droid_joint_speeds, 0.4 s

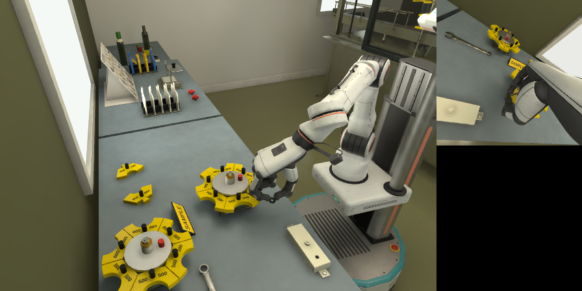R joints -38 11 85 -50 72 36, 604 317 94, 0 0 -100, 99 -16 0, 1, tips 24 49 155, 26 80 157, 9 63 92, -14 60 82, -31 58 74. Torso joints 277. Camera 894 895 700, -19 -82 -55, -97 24 -3

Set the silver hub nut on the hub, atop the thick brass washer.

[0.55, -0.03, -0.13, 0.83, -0.38, -1.27, 1.00, 0.000, 0.005, -0.003, 0.000, -0.005, -0.002, 0.000, 0.001, -0.003, 0.000, 0.001, -0.002, -0.001, 0.001, -0.003, 0.000]
